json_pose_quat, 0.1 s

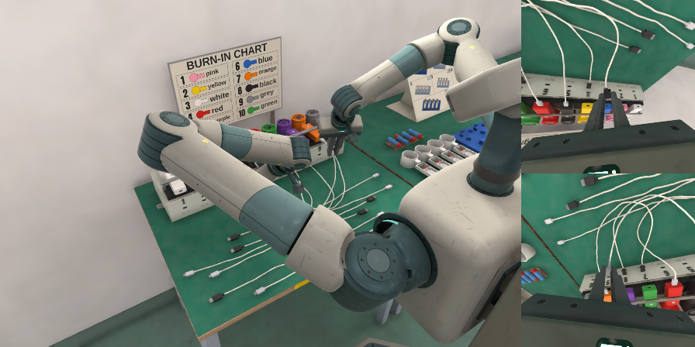R 606 -134 952, 35 -16 -92, 43 90 0, 12. L 605 199 951, 62 28 -73, -41 91 0, 16. Base. Camera -161 535 1657, 70 -35 -62, -49 -87 -5
{"right": {"position": [0.606, -0.134, 0.952], "rotation": [0.190, 0.215, 0.957, -0.043], "gripper": 0.012}, "left": {"position": [0.605, 0.199, 0.951], "rotation": [0.356, -0.195, 0.911, 0.077], "gripper": 0.016}, "base": [0.000, 0.000, 0.000]}

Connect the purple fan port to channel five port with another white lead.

{"right": {"position": [0.634, -0.125, 0.958], "rotation": [0.197, 0.114, 0.973, -0.021], "gripper": 0.000}, "left": {"position": [0.636, 0.168, 0.957], "rotation": [0.366, -0.090, 0.926, 0.037], "gripper": 0.000}}
